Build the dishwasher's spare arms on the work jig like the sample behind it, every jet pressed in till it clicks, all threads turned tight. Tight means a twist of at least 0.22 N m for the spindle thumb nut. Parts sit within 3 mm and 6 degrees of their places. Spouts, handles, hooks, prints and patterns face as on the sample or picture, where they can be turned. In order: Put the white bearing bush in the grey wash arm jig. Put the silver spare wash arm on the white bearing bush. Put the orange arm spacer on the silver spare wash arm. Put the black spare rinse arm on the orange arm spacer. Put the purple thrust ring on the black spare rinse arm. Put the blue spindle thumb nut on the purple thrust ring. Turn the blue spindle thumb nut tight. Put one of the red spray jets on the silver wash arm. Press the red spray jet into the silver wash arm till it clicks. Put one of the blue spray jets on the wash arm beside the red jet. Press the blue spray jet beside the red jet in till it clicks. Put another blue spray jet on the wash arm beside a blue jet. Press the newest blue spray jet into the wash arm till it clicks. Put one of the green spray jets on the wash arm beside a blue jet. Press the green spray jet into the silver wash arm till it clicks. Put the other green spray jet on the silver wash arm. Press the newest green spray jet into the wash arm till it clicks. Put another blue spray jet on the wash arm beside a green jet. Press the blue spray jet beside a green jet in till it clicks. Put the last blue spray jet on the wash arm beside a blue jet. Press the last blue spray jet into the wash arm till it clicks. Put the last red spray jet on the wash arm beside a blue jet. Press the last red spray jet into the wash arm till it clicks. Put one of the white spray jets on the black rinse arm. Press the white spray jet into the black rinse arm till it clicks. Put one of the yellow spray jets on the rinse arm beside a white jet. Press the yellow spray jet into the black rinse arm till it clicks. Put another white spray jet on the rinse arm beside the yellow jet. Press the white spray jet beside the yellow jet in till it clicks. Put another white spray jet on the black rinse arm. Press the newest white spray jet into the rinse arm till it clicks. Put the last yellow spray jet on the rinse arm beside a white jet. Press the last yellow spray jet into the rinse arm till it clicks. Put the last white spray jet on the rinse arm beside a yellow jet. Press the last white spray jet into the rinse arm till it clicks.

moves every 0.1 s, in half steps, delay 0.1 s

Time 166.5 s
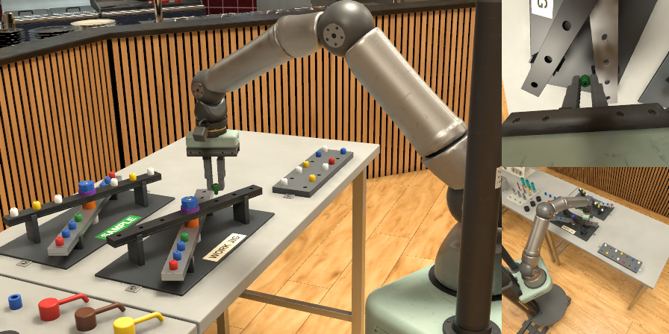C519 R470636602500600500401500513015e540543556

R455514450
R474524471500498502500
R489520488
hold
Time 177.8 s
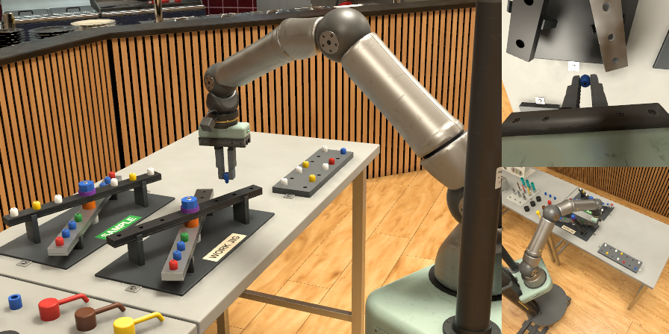C519 R477636622500600500404500528015e539546563

R440502424
R457512447
R475524468
R489520486
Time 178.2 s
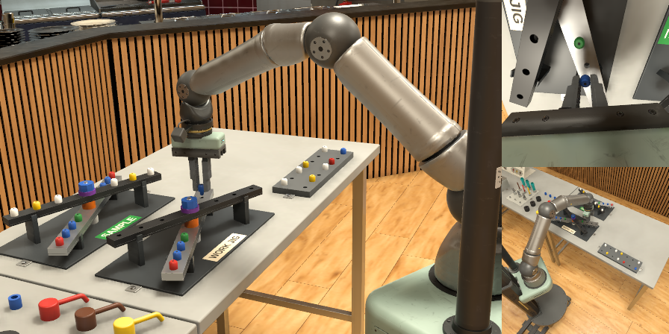C519 R466638607500600500404500528015e534548557

hold
hold
hold
R502500502
R502502502
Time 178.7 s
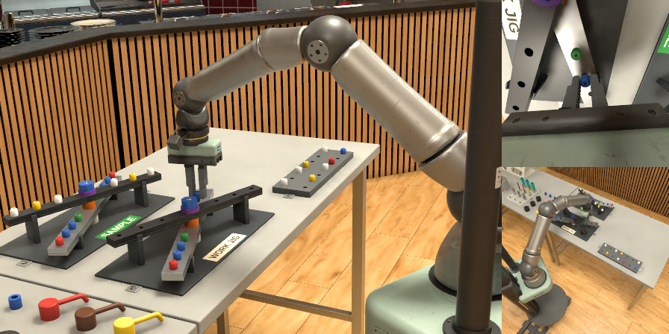C519 R465639607500600500404500528015e534548557

R502506502
R500510502
R500510500
R500508500
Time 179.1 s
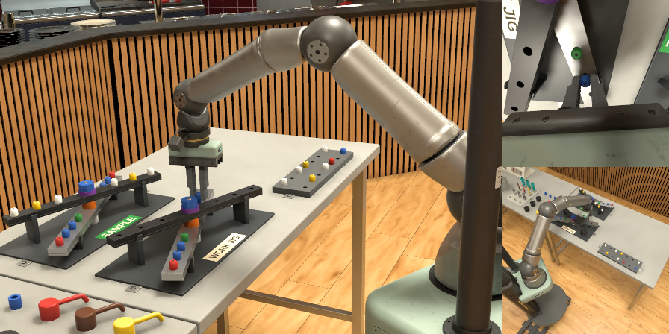C519 R465641607500600500404500528015e534549558

R500506500
hold
hold
hold
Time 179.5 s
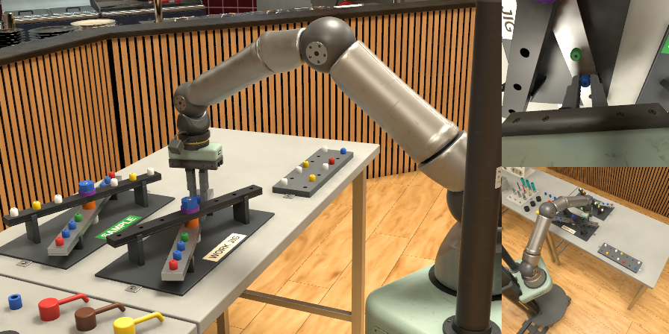C519 R465642607500600500404500528015e533549558

R500502500
R500504500500500500510
R500504500
hold
hold
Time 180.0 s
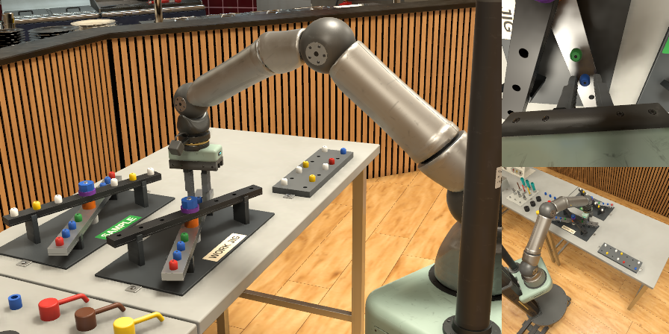C519 R465642607500600500404500528025e533549558

R500498500
R500490500
R500482500
R500482498
R501486496
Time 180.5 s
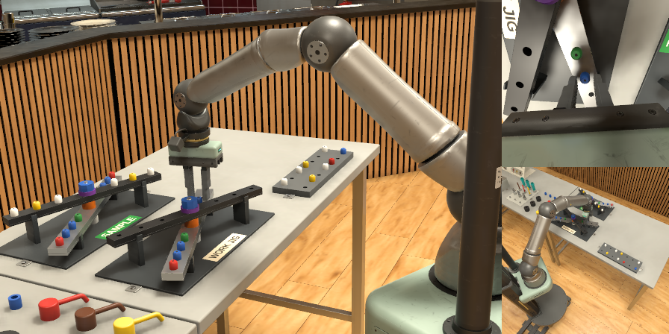C519 R465639606500600500404500528025e534548557

hold
R500498500
R500500500500500500475
R500502500
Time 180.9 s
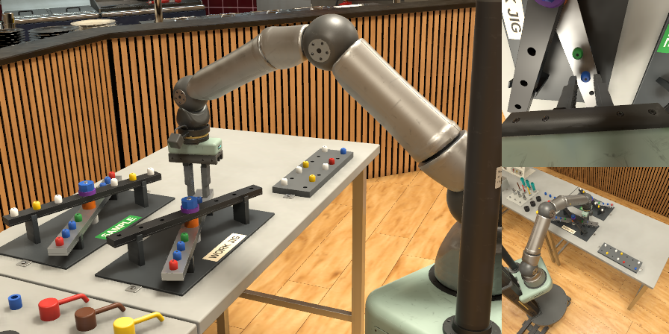C519 R466638606500600500404500528000e534548557

hold
hold
R500502500
R500510500
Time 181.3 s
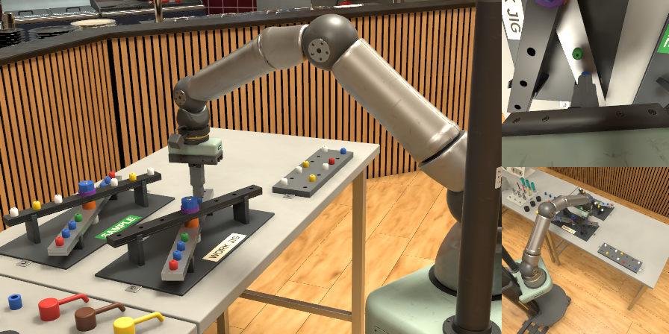C519 R466639606500600500404500528000e534548557

R500516500
R500522500
R500528500
R500532500
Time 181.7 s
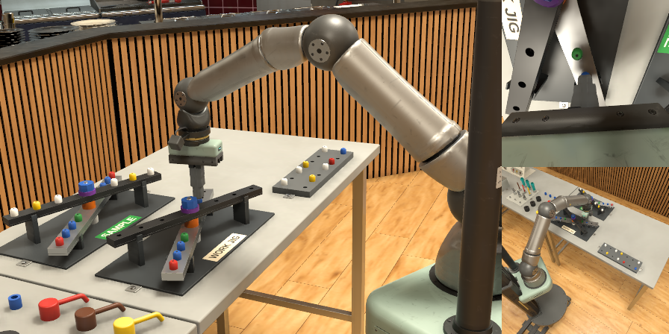C519 R465640606499600500404499528000e534548557

R500532500
R500534500
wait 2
R500514500
R500496500
R500476500
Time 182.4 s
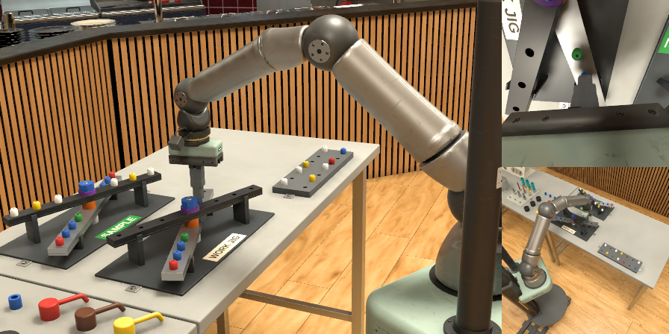C519 R465640606500600500404500528000e534548557

R505462505500500502530
R526474527
R547494552
R563504569
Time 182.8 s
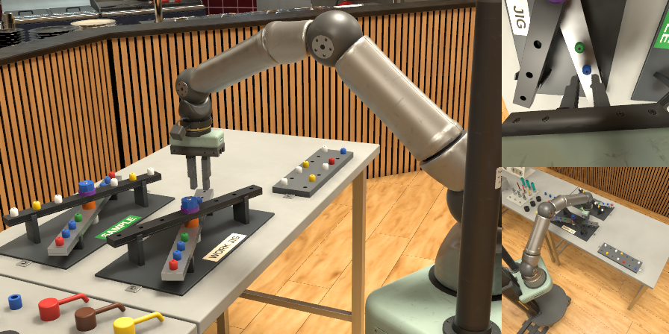C519 R471634612500600500404500528030e538545559

R572506577
R576504583
R575504581
R575504581
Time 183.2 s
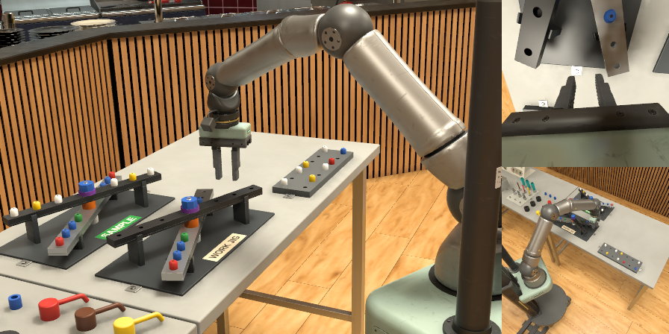C519 R485635628499600500404499528030e544544567

R575506581
R573506581
R573506581
R575506581
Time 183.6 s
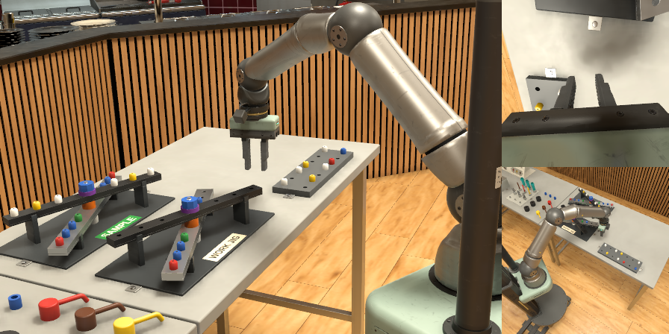C519 R502636646499600500404500528030e550546577

R575506581
R576504583
R575506581
R573506581
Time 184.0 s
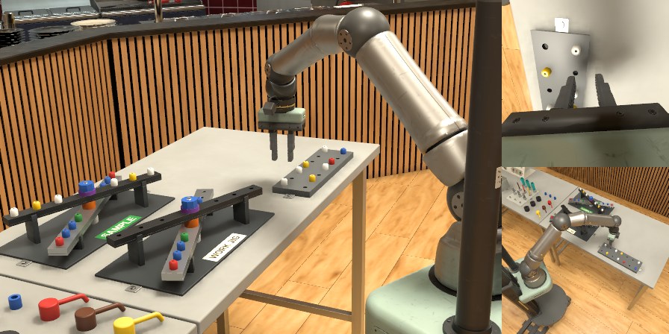C519 R521638666499600500404500528030e556550587

R573506581
R575506581
R575504581
R573504581502500500500
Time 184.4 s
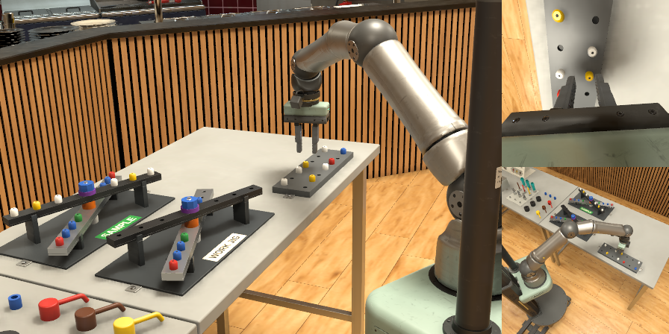C519 R536639682500600500404500528030e562559600

R575506581
R575506581
R570508578
R552516557
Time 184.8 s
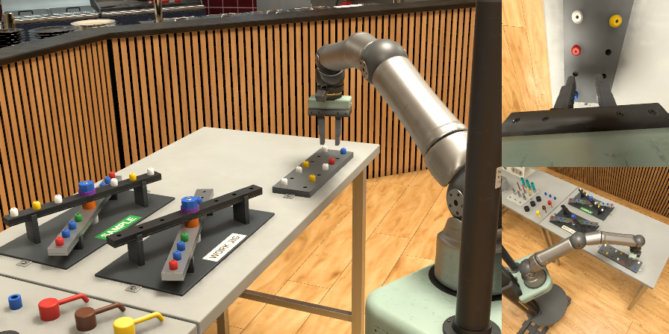C519 R553640700500600500404500528030e571575613

R531524535
R513516516
hold
hold
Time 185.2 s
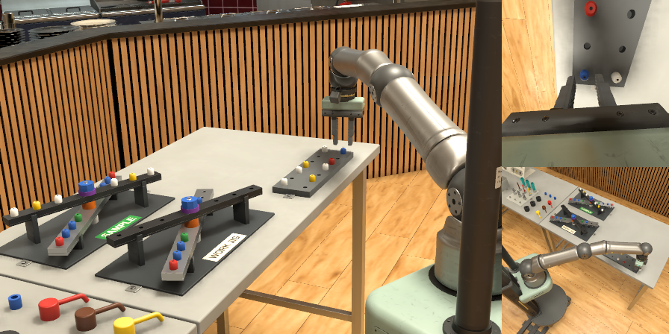C519 R559643707500600500404500528030e575583617

R498500500
R500502500
R500510500
R500520500
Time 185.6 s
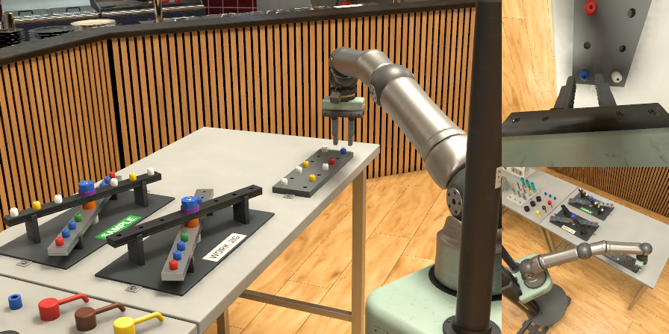C519 R559645707500600500404500528030e574583617

R500524500
R500520500
R500514500
R500510500
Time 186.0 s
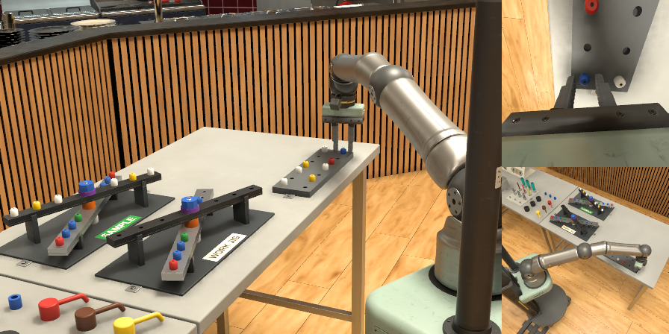C519 R559649707500600500404500528030e574584617

R500506500
hold
R500500500
R502500500500500500470
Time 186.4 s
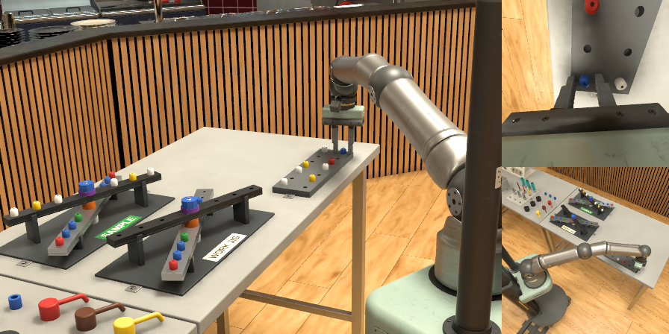C519 R559649707500600500404500528030e574584617

hold
R500500500
hold
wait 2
R500486500
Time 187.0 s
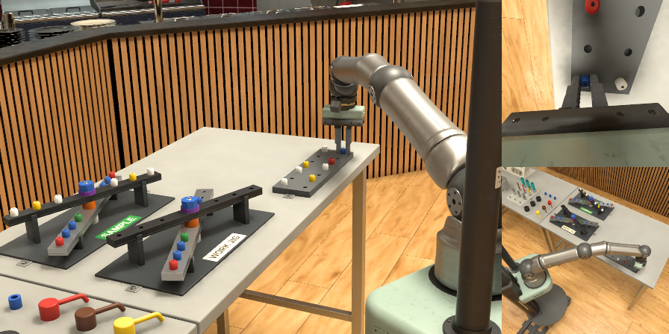C519 R559649706500600500404500528015e574584617

R498468498
R490450490
R477446478
R455458456
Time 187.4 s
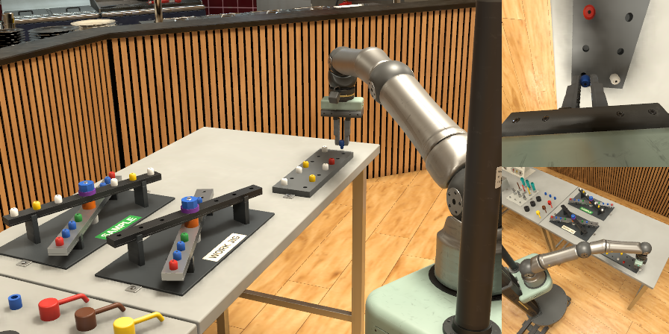C519 R555639703500600501404500528015e573578615

R432480434
R421492422
R422496424
R424498423
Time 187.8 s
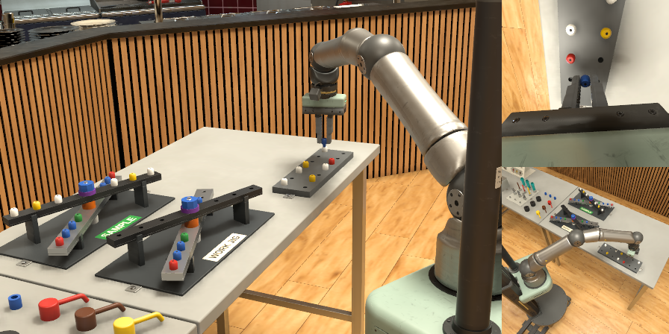C519 R540637688500600501404500528015e564562602

R424498423
R422498424
R422498424
R422498424
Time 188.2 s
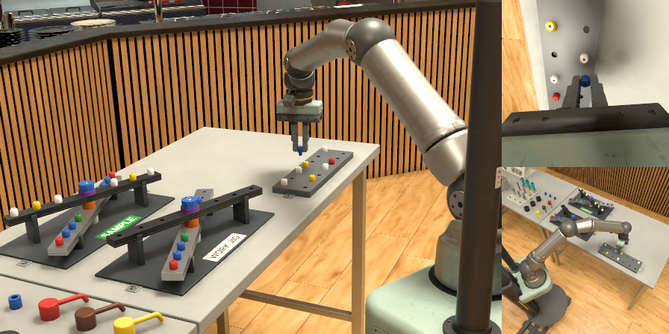C519 R520637669500600501404500528015e556553591

R422498424e464482452
R422498424
R422496424
R422498426
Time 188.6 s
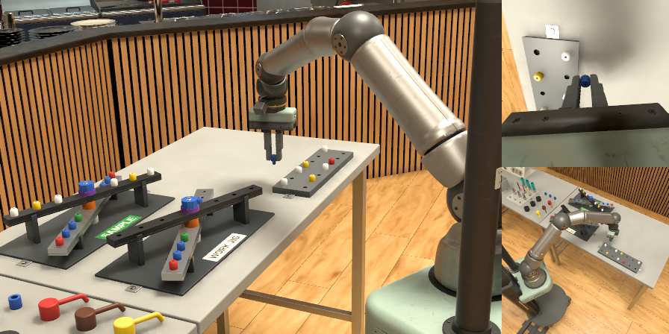C519 R505636654500600501404500528015e549549580

R422500424
R422498424
R422496424
R422498424
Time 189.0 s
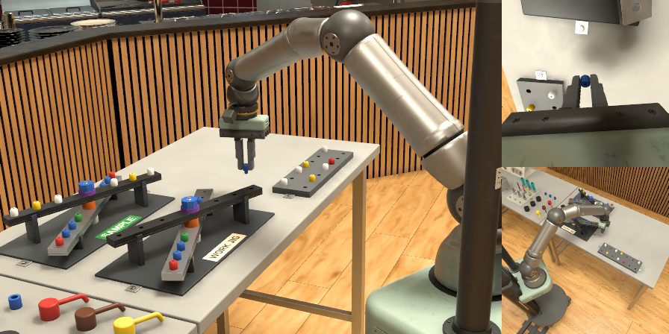C519 R488636637500600501404500528015e543548571

R422500424
R422500426
R427500431
R447512447
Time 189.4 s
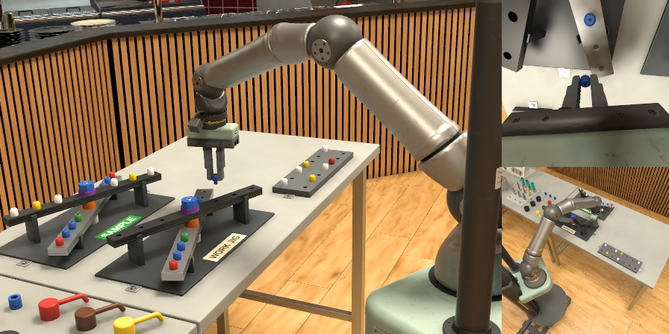C519 R470636621500600501404500528015e536550564

R469524469
R487520488
hold
R500500500
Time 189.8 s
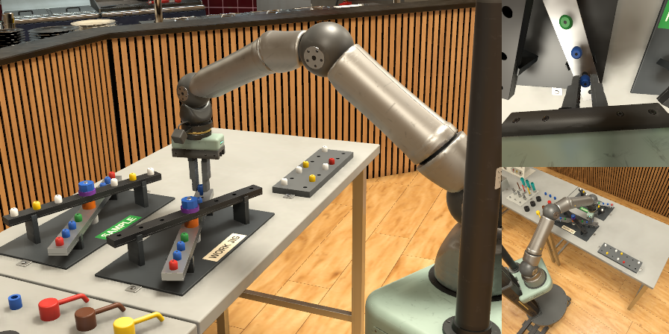C519 R466639617500600500404500528015e533552563

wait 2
R500502500
R500504498
R500506498
R500510498
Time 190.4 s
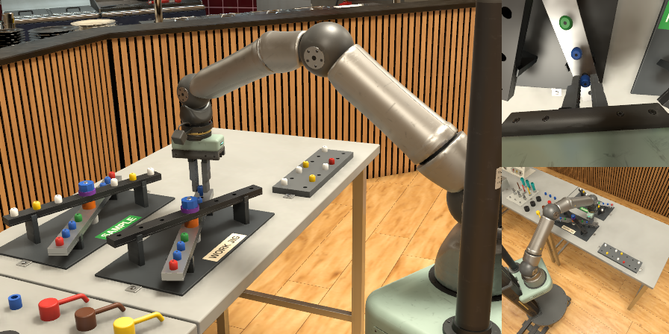C519 R466640616500600500404500528015e533552563

R500512500
R500510500
hold
R500502500
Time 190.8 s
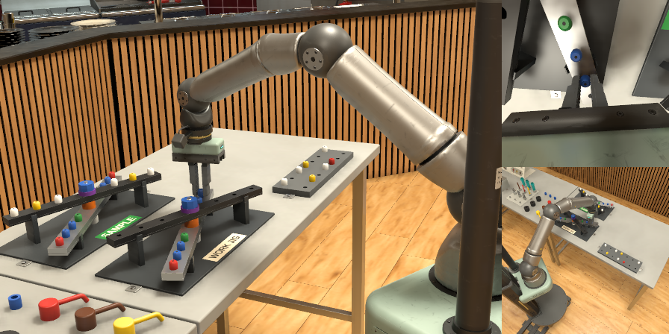C519 R466642616500600500404500528015e533552563

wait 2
R500502500
R500504500500500500510
R500504500
hold
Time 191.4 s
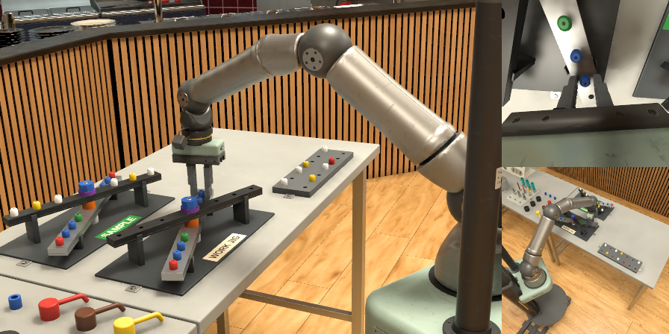C519 R466642616500600500404500528025e532553563

hold
R500498500
R500490500
R500482500
R502482500
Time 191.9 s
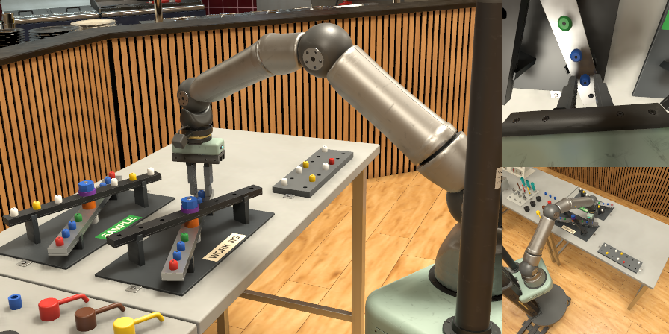C519 R466640616500600500404500528025e533552563

R502486500
hold
hold
R500500500500500498475
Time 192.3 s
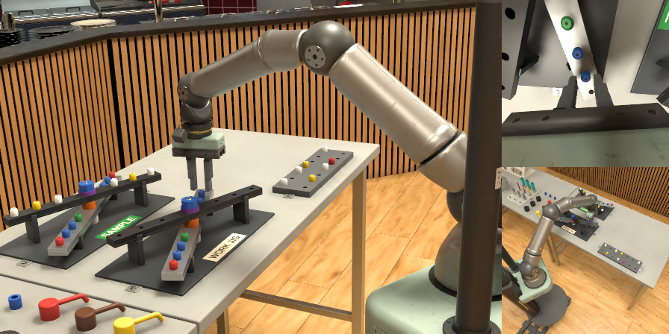C519 R466639616500600500404500528025e534551563

hold
R500502500
hold
R500502500
R500508500
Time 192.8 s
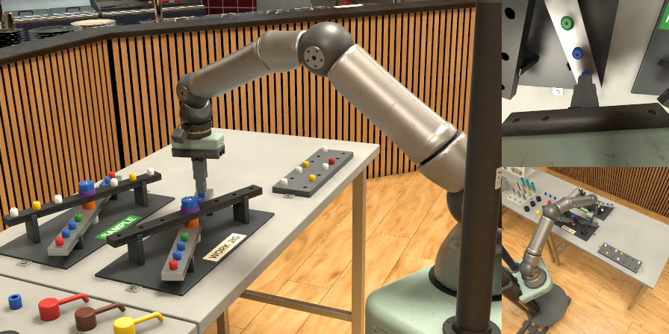C519 R466639616501600500404500528000e533552563

R500516500
R500522500
R500528500
R500530500
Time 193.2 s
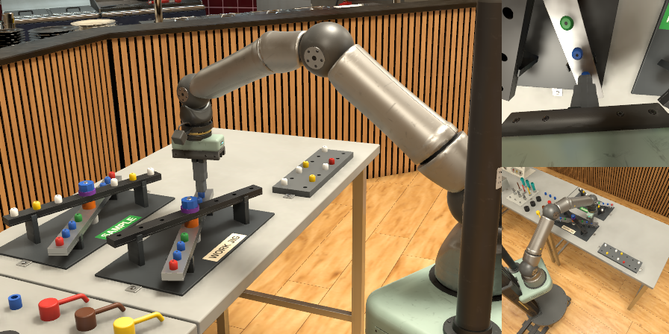C519 R466640616500600501404500528000e533552563

R500534500
hold
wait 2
R500516500
R500496500
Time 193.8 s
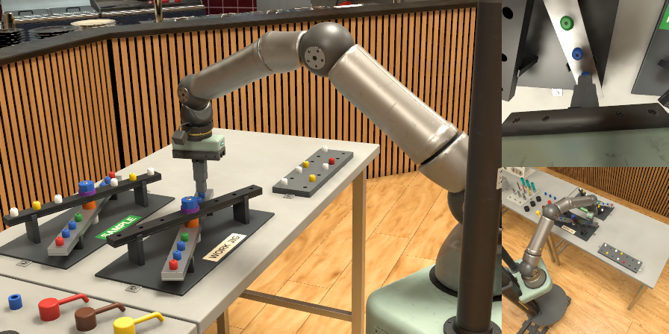C519 R466640616500600500404500528000e533552563

R500478500
R503462504500500502530
R525474522
R551494543
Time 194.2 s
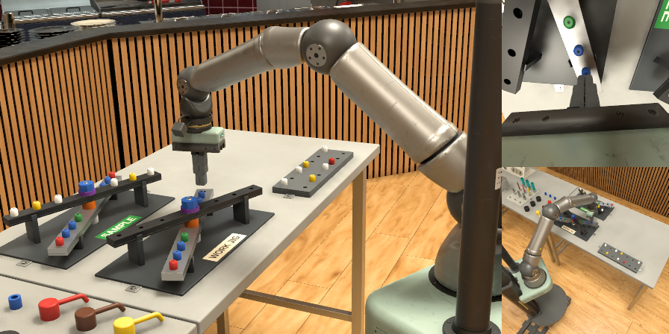C519 R470634620500600500404500528030e536550563

R569504560
R576506566
R581508570
R581506570
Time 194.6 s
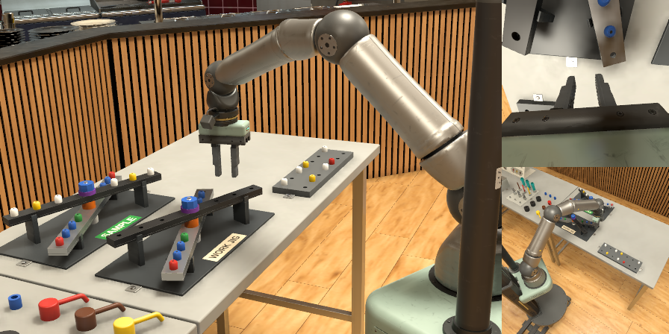C519 R485636632500600500404500528030e542547569

R581504568
R581506568
R581508570
R581508570
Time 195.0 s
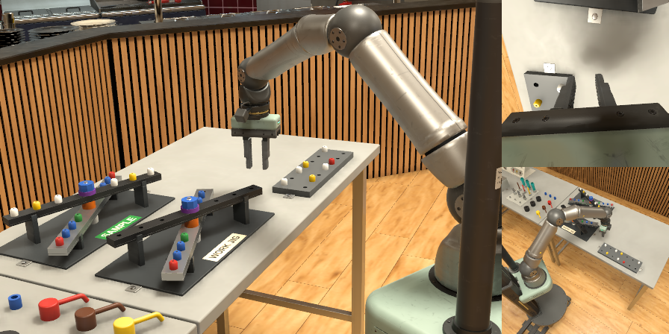C519 R503637648500600500404500528030e549546576

R579506568
R579506568
R579506568
R581506568
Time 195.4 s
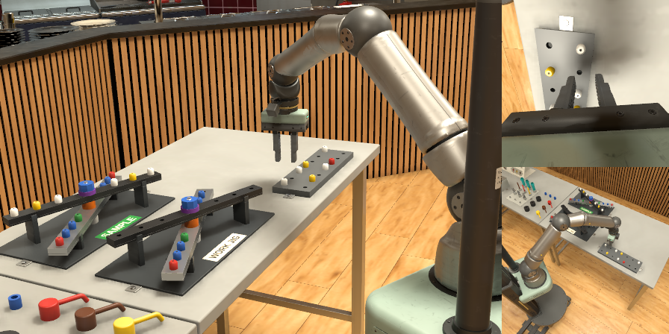C519 R524638665500600500404500528030e556549585

R581506570
R581506570
R579508568
R574508563
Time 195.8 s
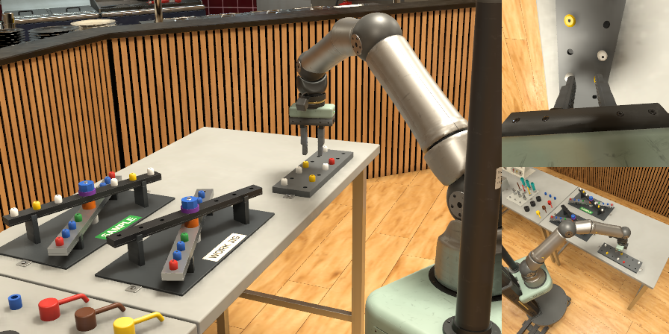C519 R542640680500600500404500528030e563554595

R556516546
R534524528
R515516513
hold
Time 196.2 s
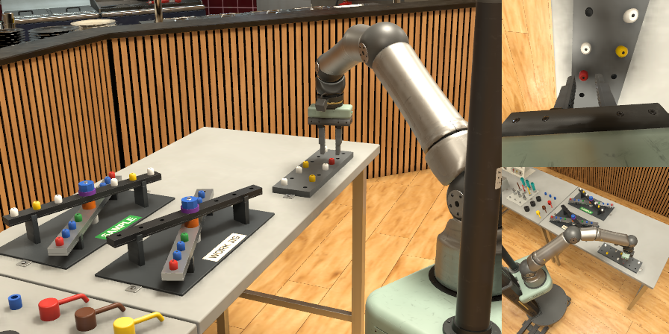C519 R548643685500600500404500528030e566558601

hold
hold
R500512500
R502522500
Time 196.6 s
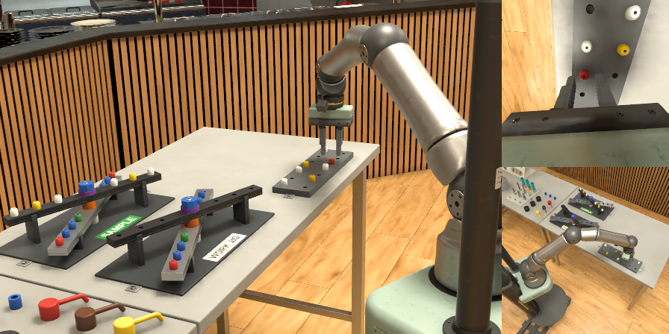C519 R548644685500600500404500528030e566559601

R502524500
R502520500
R502516500
R500510500
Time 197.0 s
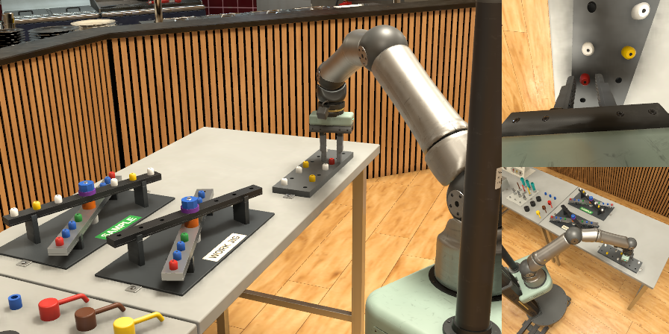C519 R549649685500600500404500528030e566560602

R500506498
hold
R500500500
R500500502500500500470
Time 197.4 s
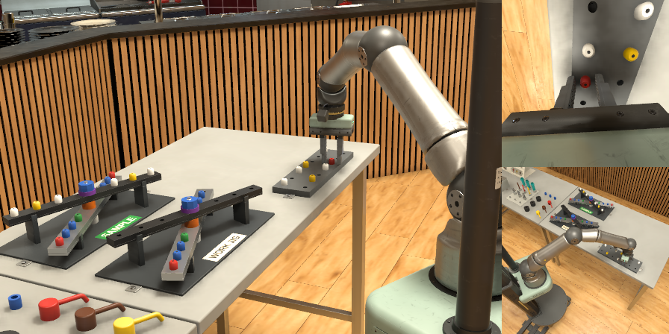C519 R549649685500600500404500528030e566560602

hold
hold
hold
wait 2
R500484498
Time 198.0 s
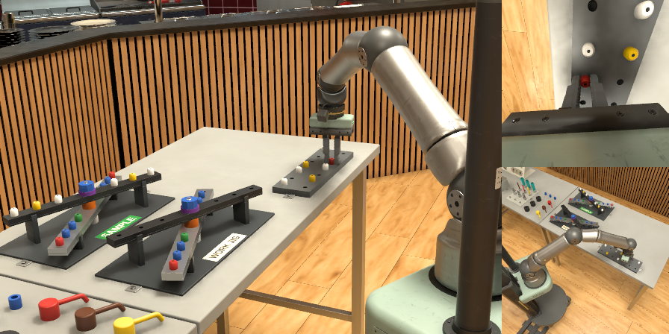C519 R549649685500600500404500528015e566560602

R498468498
R490452492
R476446484
R450458463
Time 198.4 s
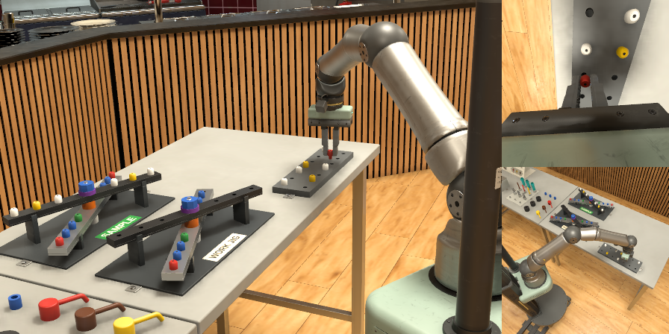C519 R546640684500600500404500528015e566556599

R426480445
R414492437500500498500
R414496437
R414500437
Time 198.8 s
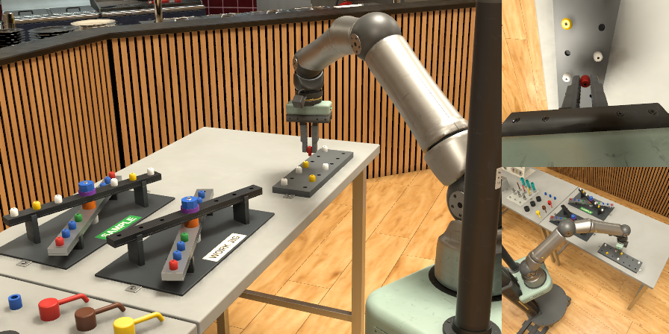C519 R526637669501600500404501528015e558551590

R414498437
R414498437
R414498437
R414498437e460498465
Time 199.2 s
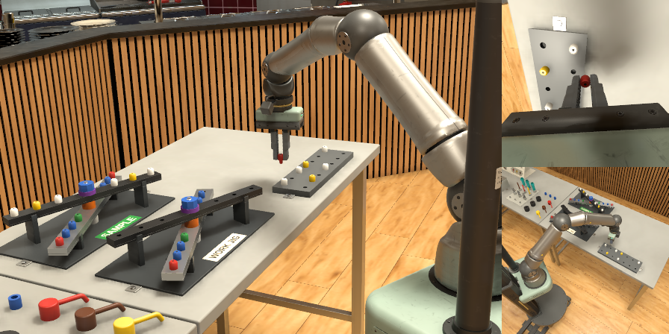C519 R507637655501600500404501528015e551549582

R415498439e460502465
R414498437
R416498437
R414498437
